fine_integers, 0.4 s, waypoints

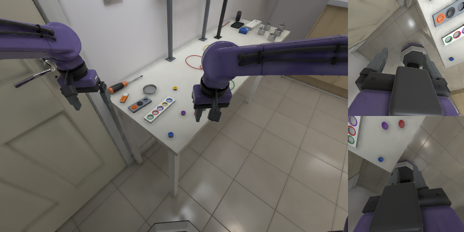R 445 -129 137, 11 -1 -99, 0 -100 1, 38. L 522 242 139, 0 0 -100, 0 -100 0, 94. Camera 127 -5 525, 64 -5 -77, -7 -100 0
44548,-12871,13667,31243,-46,1677,3817,52207,24234,13869,31390,-10,50,9400

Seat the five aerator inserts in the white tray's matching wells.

46962,-2257,7243,31199,-18,3182,3817,52141,24348,13878,31416,8,7,9400
